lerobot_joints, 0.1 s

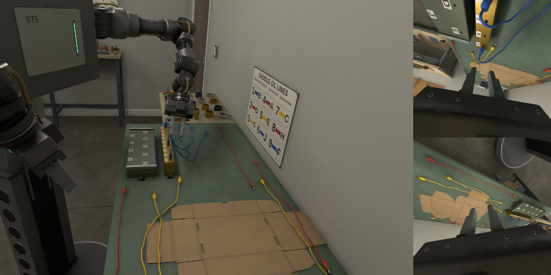R joints 122 66 -123 125 -56 13 81, 440 -323 1189, 14 38 -91, -94 34 0, 26. L joints 86 61 -120 124 -20 -4 -103, 429 205 1059, 20 -67 -72, 90 41 -13, 27. Torso joints 920. Base. Camera 791 -626 1496, -25 86 -44, 94 32 9
{"right_j1.pos": 122.0, "right_j2.pos": 65.9, "right_j3.pos": -123.3, "right_j4.pos": 125.4, "right_j5.pos": -55.7, "right_j6.pos": 12.7, "right_j7.pos": 81.0, "right_grip.pos": 23, "left_j1.pos": 86.1, "left_j2.pos": 60.5, "left_j3.pos": -120.3, "left_j4.pos": 123.7, "left_j5.pos": -19.5, "left_j6.pos": -4.4, "left_j7.pos": -103.4, "left_grip.pos": 24, "t1.pos": 919.9, "forward.pos": 0.0, "left.pos": 0.0, "turn_left.pos": 0.0}

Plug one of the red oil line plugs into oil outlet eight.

{"right_j1.pos": 122.0, "right_j2.pos": 65.8, "right_j3.pos": -123.3, "right_j4.pos": 125.5, "right_j5.pos": -55.8, "right_j6.pos": 12.7, "right_j7.pos": 81.2, "right_grip.pos": 23, "left_j1.pos": 86.2, "left_j2.pos": 58.3, "left_j3.pos": -118.3, "left_j4.pos": 120.2, "left_j5.pos": -22.1, "left_j6.pos": -4.0, "left_j7.pos": -83.5, "left_grip.pos": 24, "t1.pos": 919.8, "forward.pos": 0.0, "left.pos": 0.0, "turn_left.pos": 0.0}
